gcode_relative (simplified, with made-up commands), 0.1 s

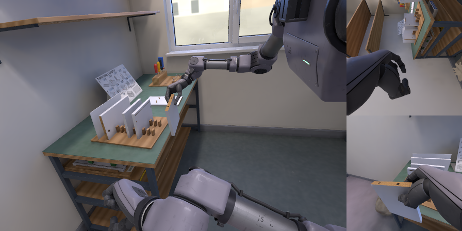R 498 -394 1012, 1 68 -73, 99 7 8, 10, tips 16 34 124, 22 59 125, 5 57 126, -12 56 121, -29 53 109. L 479 245 1025, 80 20 -57, -38 90 -21, 6, tips 16 -31 108, 22 -62 110, 5 -43 74, -11 -40 66, -27 -38 59. Base. Camera 227 471 1417, 27 -84 -47, -96 -25 -11

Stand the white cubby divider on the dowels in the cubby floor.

T1 G91 G1 X-3.4 Y-1.1 Z-0.1 A1.9 B-0.1 C0.0 S0.0
T2 G91 G1 X0.0 Y0.0 Z0.0 A0.0 B0.0 C0.0 S6.8
